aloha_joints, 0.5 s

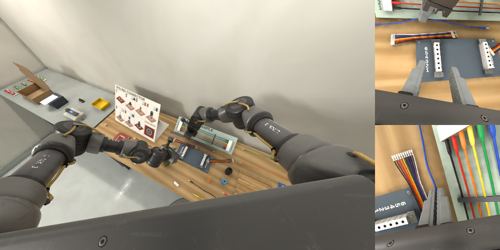R joints 68 5 -120 53 -35 -1 91, 591 -75 48, 17 22 -96, 79 -61 0, 2. L joints 65 18 -124 101 -4 -43 91, 454 2 115, 42 -48 -77, -75 -66 0, 39. Torso joints 923. Base. Camera 123 -10 829, 59 -8 -80, -14 -99 0
[1.132, 0.318, -2.158, 1.768, -0.073, -0.744, 1.581, 0.36, 1.178, 0.089, -2.102, 0.930, -0.614, -0.017, 1.595, 0.02, 0.923, 0.000, 0.000, 0.000]

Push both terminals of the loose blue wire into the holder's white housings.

[1.132, 0.318, -2.157, 1.769, -0.074, -0.745, 1.582, 0.36, 1.425, 0.211, -2.034, 1.326, -0.787, -0.085, 1.772, 0.00, 0.922, 0.000, 0.000, 0.000]
